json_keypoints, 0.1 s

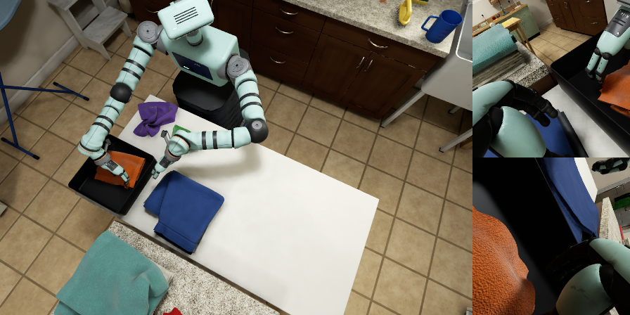R 715 -57 868, 29 -1 -96, 4 100 0, 56, tips 13 5 104, 18 73 105, 4 74 105. L 610 106 943, 1 -35 -94, -100 8 -4, 46, tips 13 -10 104, 18 -69 105, 3 -69 105. Base. Camera 807 557 2014, -34 -16 -93, -45 89 1
{"right": {"points": [680.7, -55.3, 983.2, 713.8, -94.3, 868.2, 716.9, -18.8, 868.4], "thumb": [12.8, 5.2, 104.4], "index": [17.7, 73.3, 105.4], "middle": [3.6, 73.5, 105.2]}, "left": {"points": [608.3, 147.4, 1055.5, 577.0, 108.3, 941.5, 643.0, 103.1, 944.4], "thumb": [12.7, -9.8, 104.2], "index": [17.8, -68.8, 105.0], "middle": [3.3, -68.6, 105.0]}, "base": [0.0, 0.0, 0.000]}

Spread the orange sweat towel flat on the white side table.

{"right": {"points": [680.8, -54.7, 971.1, 714.8, -94.2, 856.6, 717.0, -18.5, 856.1], "index": [17.6, 73.5, 105.4], "middle": [3.6, 73.7, 105.2]}, "left": {"points": [608.8, 147.8, 1055.3, 576.8, 108.7, 941.5, 643.0, 103.4, 944.1], "index": [17.8, -69.1, 104.9], "middle": [3.3, -69.2, 104.9]}, "base": [0.0, -0.1, 0.000]}
